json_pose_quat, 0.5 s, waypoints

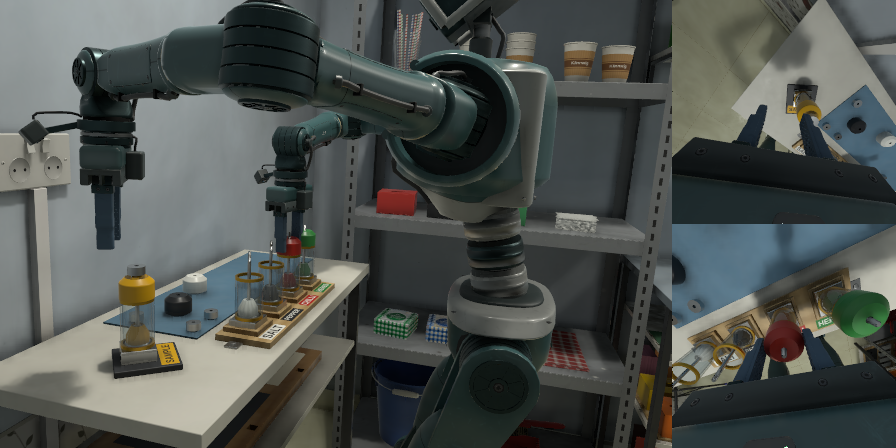R 379 -41 127, -1 0 -100, -16 -99 0, 50. L 468 386 212, 0 0 -100, 51 -86 0, 47. Base. Camera -21 978 369, 28 -94 -18, -96 -29 5
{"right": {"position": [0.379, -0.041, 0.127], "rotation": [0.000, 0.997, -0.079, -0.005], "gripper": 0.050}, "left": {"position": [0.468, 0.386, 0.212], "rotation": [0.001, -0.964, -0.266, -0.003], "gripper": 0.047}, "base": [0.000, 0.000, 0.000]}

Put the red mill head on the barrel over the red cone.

{"right": {"position": [0.380, -0.041, 0.125], "rotation": [-0.001, 0.997, -0.079, -0.004], "gripper": 0.064}}
